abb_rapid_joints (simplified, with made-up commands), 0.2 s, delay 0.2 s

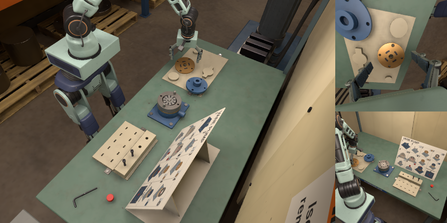R joints -47 37 -12 108 32 37 79, 387 342 78, -7 19 -98, -92 -39 -1, 125. Torso joints 439. Base. Camera 809 -616 924, -29 55 -78, 86 51 4
MoveAbsJ [-47.5,37.2,-12.5,107.7,32.3,36.6,78.7], v10, fine, tool0;
g_MoveTo 125.3;
Set_torso [438.9];
Set_base [0.0,0.0,0.0];

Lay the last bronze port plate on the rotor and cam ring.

MoveAbsJ [-47.0,39.5,-10.9,108.6,36.0,32.2,80.0], v80, fine, tool0;
Set_base [-0.2,0.0,0.0];
